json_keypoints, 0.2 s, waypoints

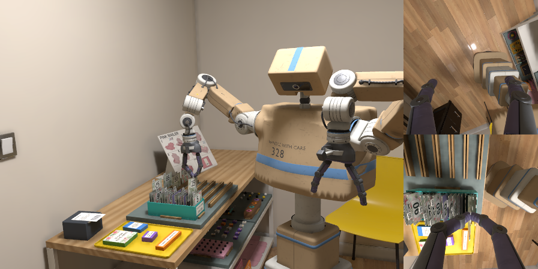R 228 -424 198, -3 7 -100, -48 88 7, 0, tips 0 -6 144, 0 5 145. L 287 291 295, 0 0 -100, 0 -100 0, 126, tips 0 75 146, 0 -74 147. Base. Camera 1202 824 659, -63 -76 -18, -77 64 -5
{"right": {"points": [231.5, -432.4, 318.1, 232.7, -433.0, 197.7, 223.2, -415.5, 199.2], "thumb": [0.0, -6.3, 144.5], "index": [0.0, 4.5, 145.4]}, "left": {"points": [287.6, 291.2, 415.0, 287.4, 218.1, 295.0, 287.2, 364.2, 294.9], "thumb": [0.0, 74.6, 146.0], "index": [0.0, -74.0, 146.6]}, "base": [0.0, 0.0, 0.000]}

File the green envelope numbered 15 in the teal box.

{"right": {"points": [231.4, -433.3, 308.7, 231.5, -433.9, 188.3, 222.0, -416.4, 189.8], "thumb": [0.0, 16.0, 130.8], "index": [0.0, -29.4, 120.5]}, "left": {"points": [286.9, 291.2, 415.3, 286.5, 217.9, 295.4, 286.4, 364.0, 295.2]}}
